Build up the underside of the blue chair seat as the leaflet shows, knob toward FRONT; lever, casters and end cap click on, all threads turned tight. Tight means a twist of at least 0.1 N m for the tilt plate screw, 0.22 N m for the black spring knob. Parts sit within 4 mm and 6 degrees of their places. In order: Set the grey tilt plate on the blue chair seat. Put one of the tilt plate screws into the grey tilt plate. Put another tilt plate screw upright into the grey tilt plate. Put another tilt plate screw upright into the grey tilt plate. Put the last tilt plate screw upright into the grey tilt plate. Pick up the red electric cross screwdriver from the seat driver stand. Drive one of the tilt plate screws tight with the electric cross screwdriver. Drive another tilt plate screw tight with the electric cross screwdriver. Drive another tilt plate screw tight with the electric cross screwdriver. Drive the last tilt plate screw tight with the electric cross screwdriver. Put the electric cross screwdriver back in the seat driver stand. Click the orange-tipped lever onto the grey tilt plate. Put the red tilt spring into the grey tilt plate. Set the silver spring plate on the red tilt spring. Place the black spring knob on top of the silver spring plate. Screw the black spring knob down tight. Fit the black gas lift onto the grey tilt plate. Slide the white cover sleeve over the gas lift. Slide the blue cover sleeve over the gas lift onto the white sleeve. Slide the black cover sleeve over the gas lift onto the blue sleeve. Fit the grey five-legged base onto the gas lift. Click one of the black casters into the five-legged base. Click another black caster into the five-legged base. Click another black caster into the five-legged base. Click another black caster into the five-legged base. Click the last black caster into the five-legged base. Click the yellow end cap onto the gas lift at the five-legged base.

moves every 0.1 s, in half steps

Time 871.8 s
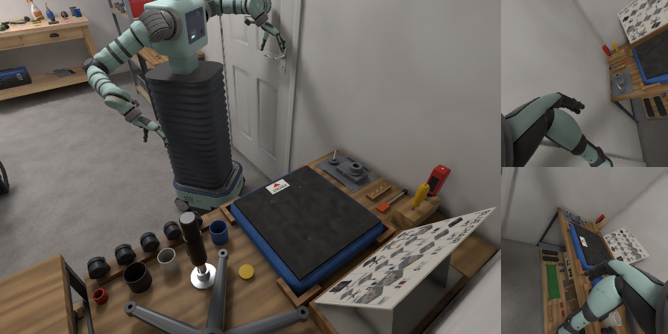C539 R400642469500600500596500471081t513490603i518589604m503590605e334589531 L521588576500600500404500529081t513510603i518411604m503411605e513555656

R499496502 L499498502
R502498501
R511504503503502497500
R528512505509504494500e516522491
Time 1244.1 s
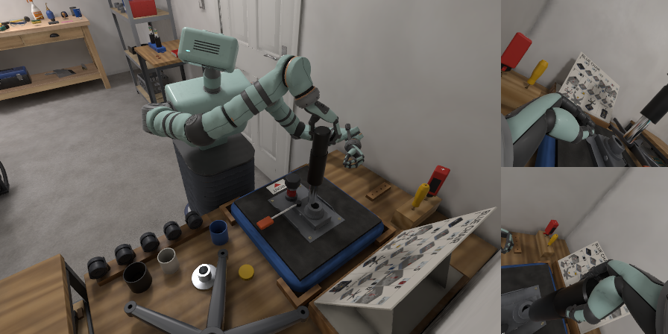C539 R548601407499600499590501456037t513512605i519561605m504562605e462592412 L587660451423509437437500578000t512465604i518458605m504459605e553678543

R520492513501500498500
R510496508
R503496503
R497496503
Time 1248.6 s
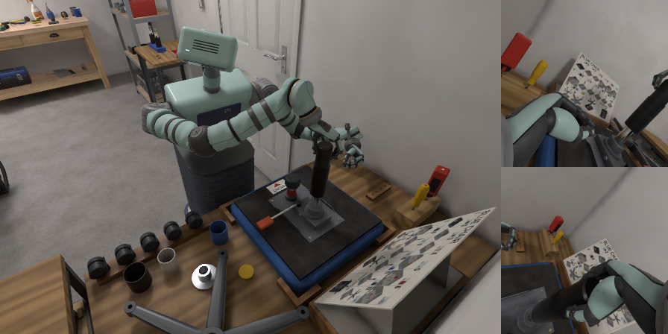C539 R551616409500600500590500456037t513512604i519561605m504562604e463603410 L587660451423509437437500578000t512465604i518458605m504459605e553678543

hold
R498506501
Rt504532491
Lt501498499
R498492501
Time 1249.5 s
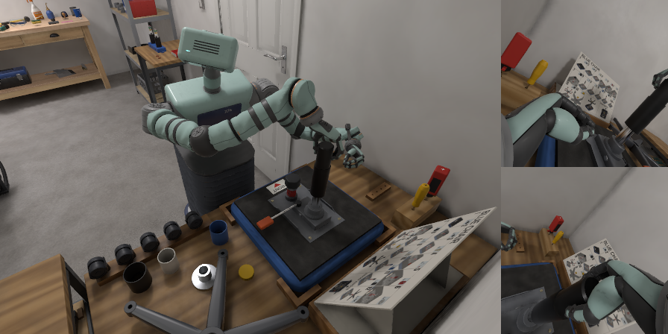C539 R551616409500600500590500456037t514512604i519561605m504562604e463602410 L587660451423509437437500578000t512466604i518458605m504459605e553678543

hold
hold
R496492501
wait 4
Lt501497499
hold
hold
R496496501t502526494i498481495m501492498
Rt500510499i499493499m501497499
Rt500499500i500501500m500501500
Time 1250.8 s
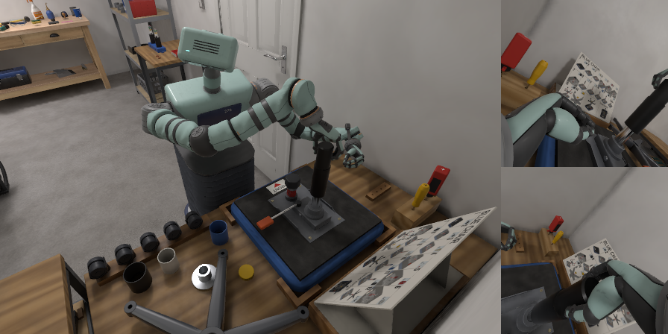C539 R551616409500600500590500456038t514511604i519561606m504562604e463602410 L587660451423509437437500578000t512465604i518458605m504459605e553678543

Rt500499500
Rt500499500i500502500m500502500
Rt500499500i500502500m500502500
Rt500496500i500506500m500505500
Rt499493500i500511500m500511501
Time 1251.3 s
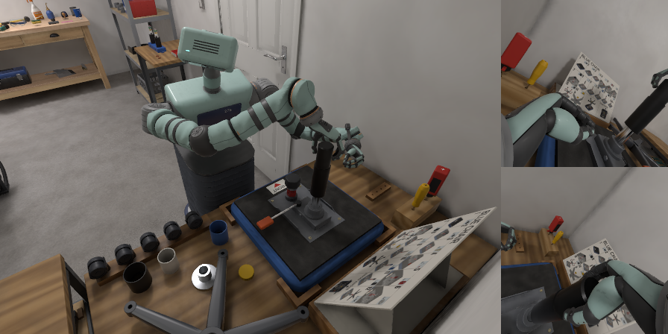C539 R551616409500600500590500456048t514507605i519567606m504567604e463602410 L587660451423509437437500578000t512465604i518458605m504459605e553678543

Rt499491500i499512500m500513501
Rt499495500m500508501
Rm500503500
hold
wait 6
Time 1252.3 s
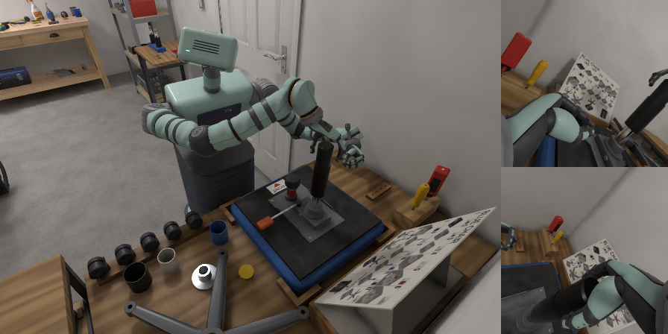C539 R551616409500600500590500456064t513501605i518577606m504577605e463602410 L587660451423509437437500578000t512465604i518458605m504459605e553678543

R497496503499500498500t500496500i500504500m500504500
R495492505
R495466503
R494440502
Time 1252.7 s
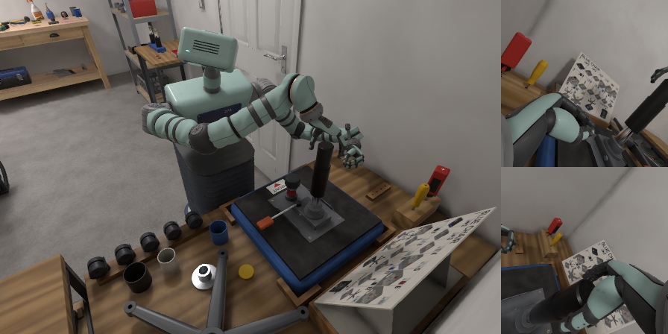C539 R551613409500600500590500456072t513497605i518581606m504581605e463600411 L587660451423509437437500578000t512465604i518458605m504459605e553678543

R487438497501500498500
R474450488505502497500
R450482470512506491500
R430514457518510483500
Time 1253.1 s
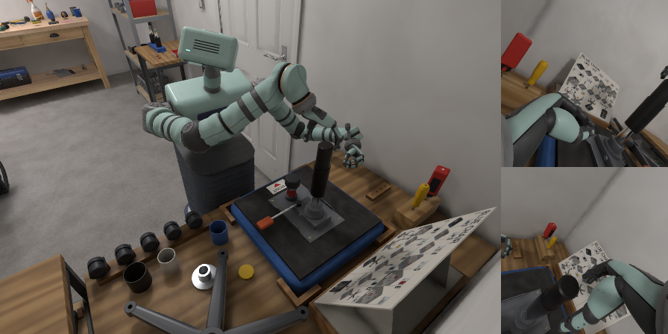C539 R544604405506600506588497453072t513496605i518581606m504581605e459597408 L587660451423509437437500578000t512465604i518458605m504459605e553678543

R418534456522510482500
R412542464521508484500
R410548473519506487500
R409552479517506487500
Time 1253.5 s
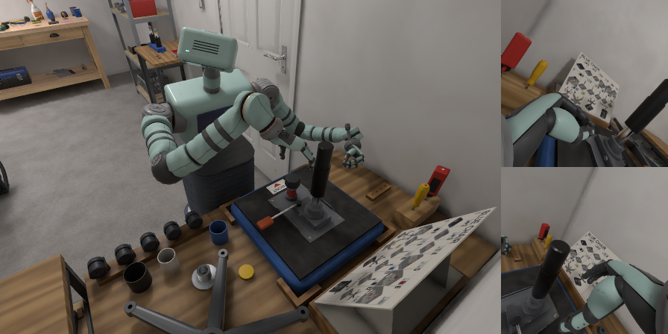C539 R528613398518597519585494448072t513496605i518581606m504581605e438612393 L587660451423509437437500578000t512465604i518458605m504459605e553678543

R410554483518506489500
R411554485518506489500
R409556485516506490500e404576497
R411558485516504490500e405576507
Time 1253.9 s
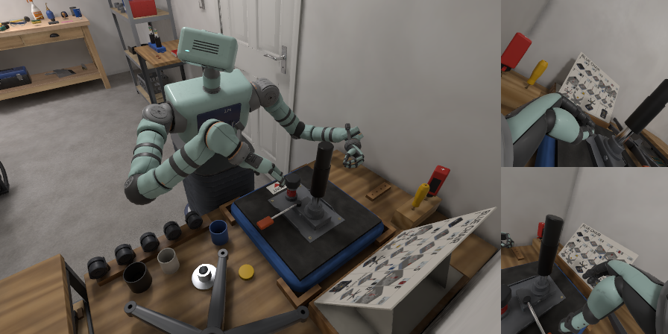C539 R507627393530591530581493442072t513496605i518581606m504581605e416628389 L587660451423509437437500578000t512465604i518458605m504459605e553678543

R413560484516504491500e403572516
R413560484514504492500e403568526
R413558484514504490500e406564536
R414558482514504492500e411560545
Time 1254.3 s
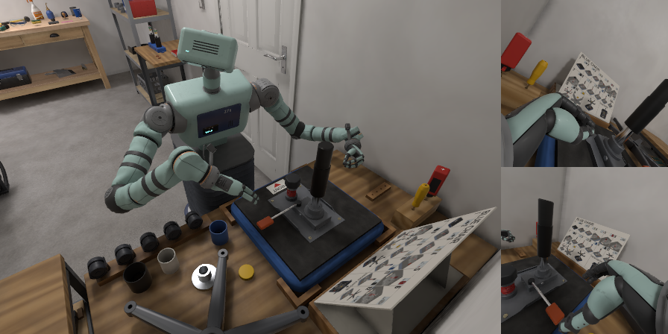C539 R491638390537585538579493439072t513496605i518581606m504581605e394643394 L587660451423509437437500578000t512465604i518458605m504459605e553678543

R415560477514504492500
R417560475514504492500
R417560475512502492500
R419558474512502492500e444540554
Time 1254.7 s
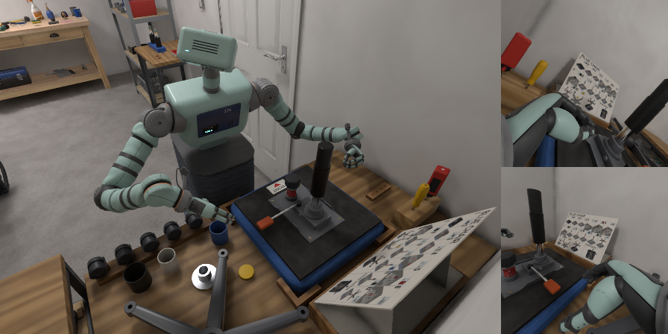C539 R472652385543578545577494436072t513496605i518581606m504581605e375653406 L587660451423509437437500578000t512465604i518458605m504459605e553678543

R420558472511502495500e456536551
R419556470510502497500e463528547
R418554472510500497500
R417556475509500495500
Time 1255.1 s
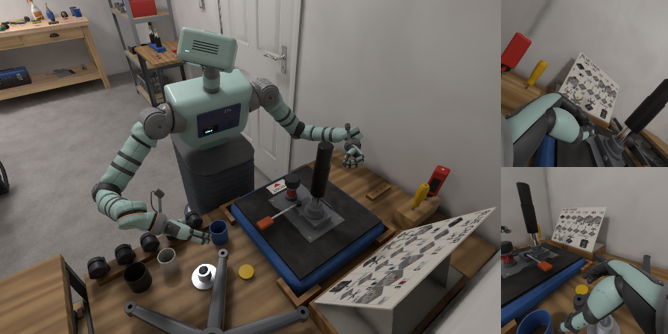C539 R452666377547572551576497435072t513496605i518581606m504581605e366660418 L587660451423509437437500578000t512465604i518458605m504459605e553678543

R417556475507500496500
R417554477506500498500
R418552479506500500500e488510524
R421550482506500500500
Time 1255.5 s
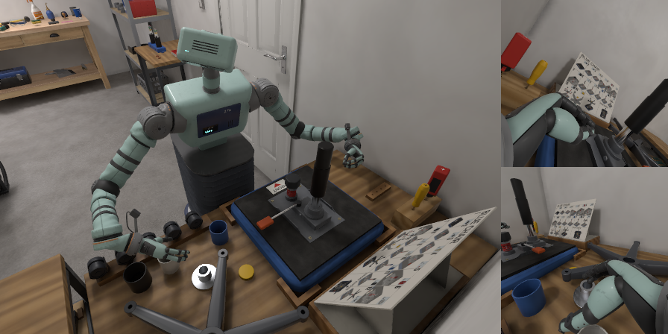C539 R436677372549568554576498435072t513496605i518581606m504581605e361663425 L587660451423509437437500578000t512465604i518458605m504459605e553678543

R438538486504500499500
R460524490502500499500
R481510497
R494500502501500502500
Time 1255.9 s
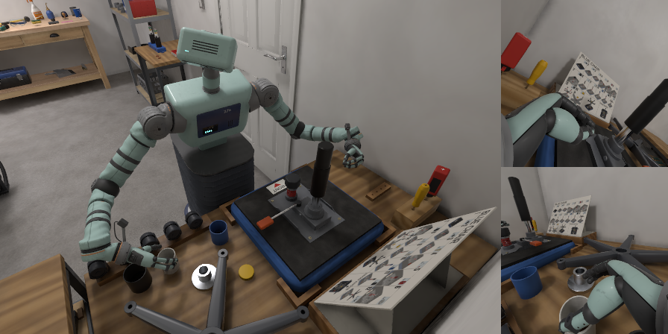C539 R426683370549566556575499434072t513497605i518581606m504581605e360663427 L587660451423509437437500578000t512465604i518458605m504459605e553678543

hold
hold
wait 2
R504496501
hold
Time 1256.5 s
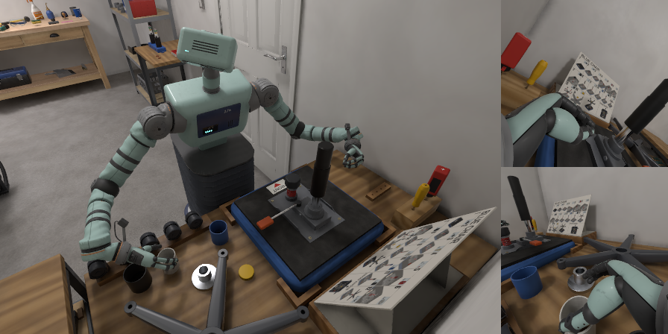C539 R426683370549567556575500434072t513497605i518581606m504581605e360663427 L587660451423509437437500578000t512465604i518458605m504459605e553678543

hold
hold
R488496508
R478496512
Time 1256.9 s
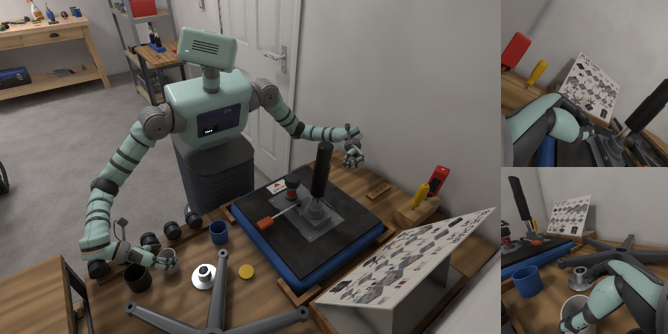C539 R425683370549567556575500434072t513497605i518581606m504581605e359663427 L587660451423509437437500578000t512465604i518458605m504459605e553678543

R484498510
hold
hold
hold
R498522501501500502500
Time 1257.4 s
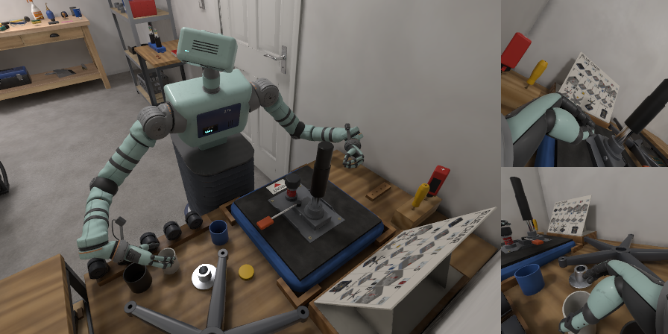C539 R424683371549567556575500434072t513497605i518581606m504581605e358663429 L587660451423509437437500578000t512465604i518458605m504459605e553678543

R498544501
R501540502
R501528502
R498514501
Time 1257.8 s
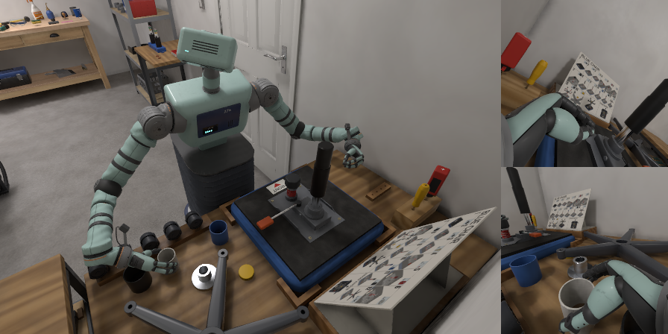C539 R423692371549567556576500434072t513497605i518581606m504581605e360666430 L587660451423509437437500578000t512465604i518458605m504459605e553678543

hold
hold
hold
Rt500505500i500496500m500495500
hold
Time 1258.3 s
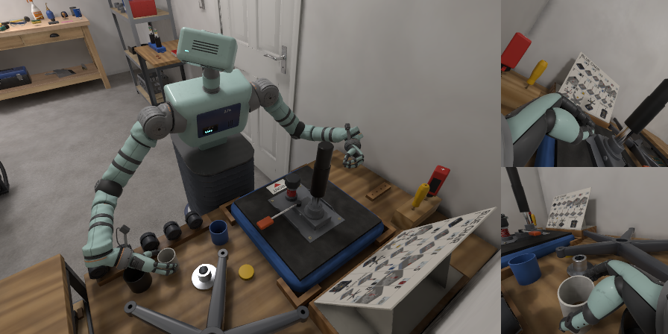C539 R423693371548567556575500434067t513499605i518579606m504579605e360666430 L587660451423509437437500578000t512465604i518458605m504459605e553678543

Rt500504500m500495500
Rt500504500i500497500m500495500
Rt500504500i500497500m500495500
Rt500504500i500497500m500495500
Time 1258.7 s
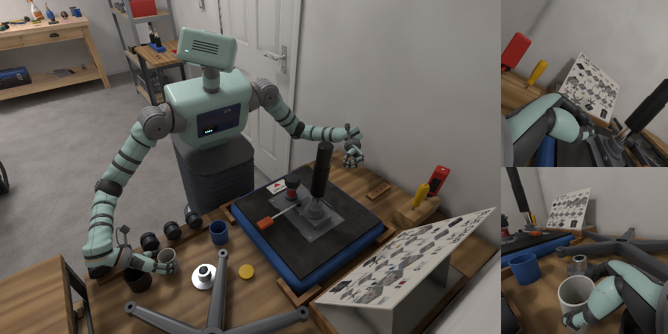C539 R423693371548567556575500434058t513503605i518575606m504573605e360666430 L587660451423509437437500578000t512465604i518458605m504459605e553678543

Rt500504500i500497500m500495500
Rt500501500i500497500m499500500
Rt500499500i500497500
Ri500497500
Ri500497500
Rt500504500i500500499m501499500
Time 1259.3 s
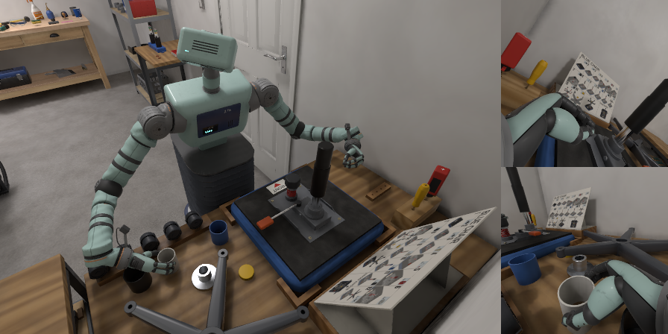C539 R423693371548567556575500434056t513503605i518571606m503572606e360666430 L587660451423509437437500578000t512465604i518458605m504459605e553678543

Rt500509500i500498500m501497500
Rt500511500i500496500m500496499
hold
Rt500509500i500493500m500495499
hold
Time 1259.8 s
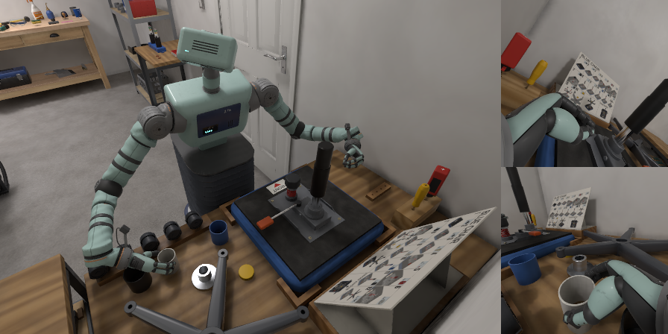C539 R423693371548567556575500434053t513506605i518571606m503571605e360666430 L587660451423509437437500578000t512465604i518458605m504459605e553678543

hold
R501492502t501510500
R501486504
R501474504
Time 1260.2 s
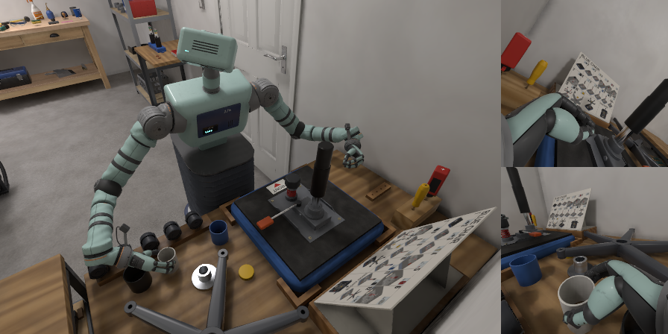C539 R424691371548567556575500434052t513506605i518571606m503571605e360666430 L587660451423509437437500578000t512465604i518458605m504459605e553678543

R501460502
R503446503
R507438504499502498500e490482492
R521432509e495484489
